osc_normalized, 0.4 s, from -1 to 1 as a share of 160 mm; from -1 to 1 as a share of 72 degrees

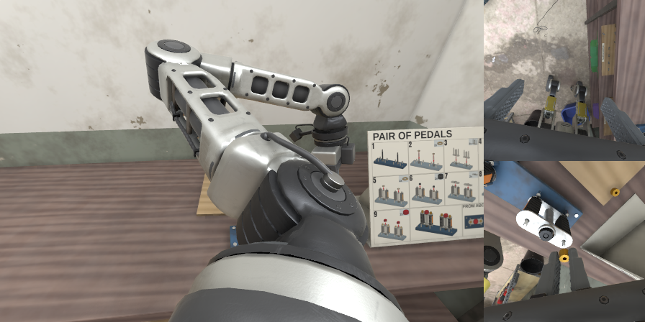R -48 -489 158, -26 9 -96, -34 -94 0, 14. L 452 109 357, 0 0 -100, 0 -100 0, 110. Base. Head -74 32. Camera 64 -86 458, 23 -82 -52, -96 -27 0

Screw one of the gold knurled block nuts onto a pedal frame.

[-0.006, 0.001, -0.118, 0.000, 0.000, 0.000, 0.85, 0.000, 0.000, 0.000, 0.000, 0.000, 0.000, -1.00, 0.000, 0.000, 0.000, 0.000, 0.000]
